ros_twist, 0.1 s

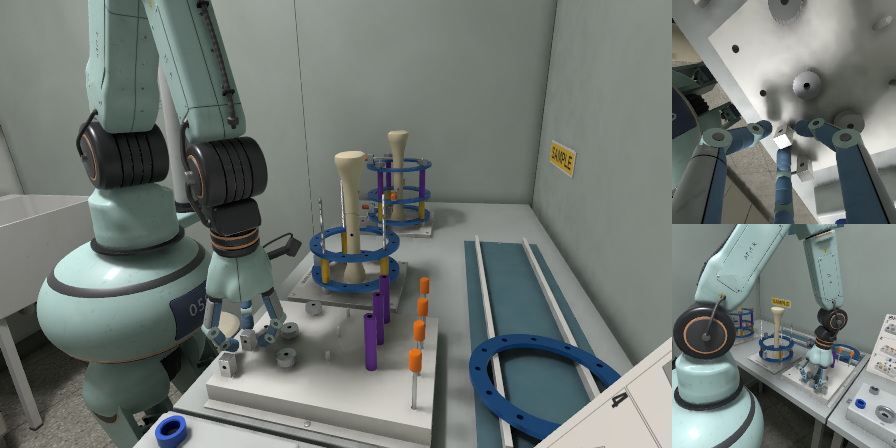R 285 -140 25, -10 10 -99, 49 -86 -14, 32, tips 0 -24 146, 20 11 147, -21 12 146. Base. Camera 560 -535 349, -29 90 -33, 96 29 -6

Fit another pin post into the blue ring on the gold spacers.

twist: {linear: {x: 0.000, y: 0.000, z: 0.000}, angular: {x: 0.00, y: 0.00, z: 0.00}}
gripper: {position: 0.030}
thumb: {thumb_x: 0.000, thumb_y: 0.025, thumb_z: 0.000}
index: {index_x: -0.026, index_y: -0.016, index_z: -0.001}
middle: {middle_x: 0.025, middle_y: -0.013, middle_z: 0.000}
cmd_vel: {linear: {x: 0.000, y: 0.000}, angular: {z: 0.00}}
